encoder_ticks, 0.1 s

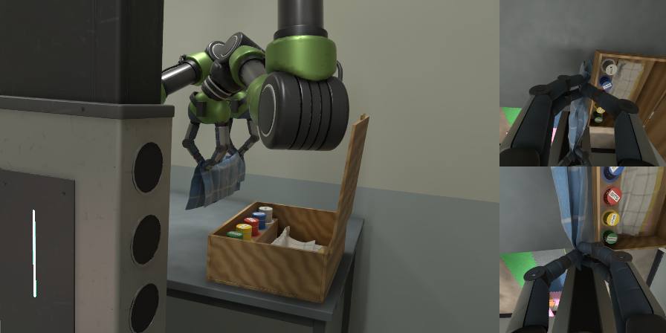R joints -36 -21 133 31 -86 129, 298 -14 1029, 0 0 -100, 3 -100 0, 0, tips 0 -10 142, 12 2 144, -12 2 145. L joints -23 6 108 35 -93 122, 491 -5 1029, 0 0 -100, 3 -100 0, 0, tips 0 6 141, 12 -7 145, -12 -5 145. Torso joints 784. Base. Camera -561 -433 1200, 92 34 -18, 36 -93 5
1636,1805,3566,2404,1068,3519,0,0,-10,142,12,2,144,-12,2,145,1791,2116,3278,2448,990,3440,0,0,6,141,12,-7,145,-12,-5,145,784,0,0,2048

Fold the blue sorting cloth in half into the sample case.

1647,1797,3572,2409,1065,3508,0,0,5,134,12,-10,137,-12,-12,137,1781,2119,3275,2444,995,3447,0,0,-7,134,12,8,137,-12,8,138,784,0,0,2048
